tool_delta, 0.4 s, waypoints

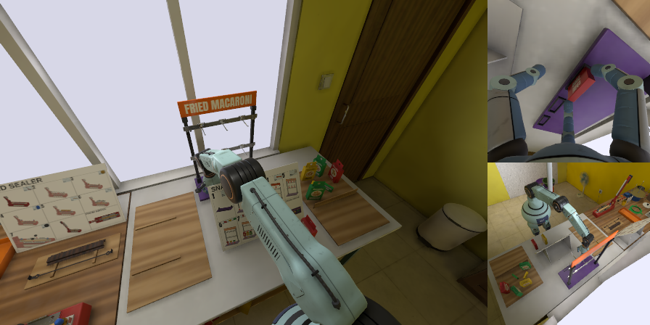R -151 749 613, 7 100 6, -38 -3 92, 79, tips 0 -49 147, 41 23 147, -41 23 147. Base. Camera 1578, 0 66 75, 100 0 0

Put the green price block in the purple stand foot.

R498502472500500500501t500501500i501500500m499500500 B500500500
